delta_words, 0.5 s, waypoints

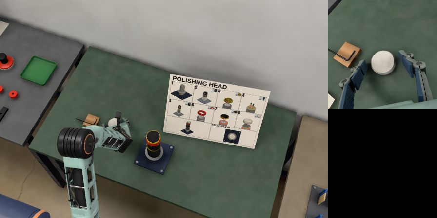R -227 1589 785, -22 73 64, 95 0 33, 82. Base. Camera 1614, 0 88 48, 100 0 0

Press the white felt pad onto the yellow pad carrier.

R right 0 tipaway 0 close 31
